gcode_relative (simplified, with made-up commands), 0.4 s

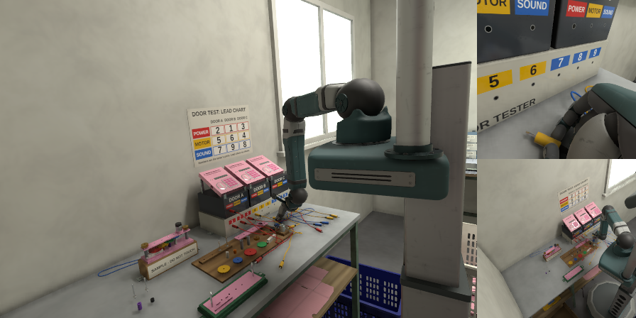R 496 -309 -1, 52 14 -84, 27 -96 1, 1, tips 19 34 107, 19 55 109, 6 44 67. Camera -76 733 527, 58 -79 -18, -81 -57 -10

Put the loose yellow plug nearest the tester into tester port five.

G91 G1 X0.0 Y0.0 Z0.0 A0.0 B0.0 C0.0 S4.0
M100 (thumb) 0.5 -6.4 1.9
M100 (index) -0.9 7.3 2.2
